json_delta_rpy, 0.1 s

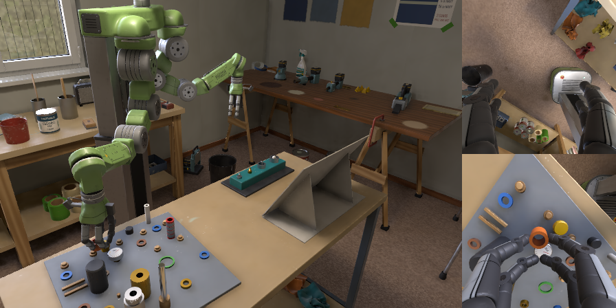R 113 -628 84, 0 -1 -100, -7 100 -1, 24, tips 19 -20 147, 18 20 147, -18 8 143, -18 -8 143. L 345 400 168, 0 0 -100, 0 -100 0, 126, tips 18 74 147, 18 -74 147, -18 -74 147, -18 74 147. Base. Camera 597 -1323 751, -14 89 -44, 99 17 2

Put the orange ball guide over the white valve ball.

{"right": {"position": {"x": 22.8, "y": 12.6, "z": 9.1}, "grip": 0.07}}
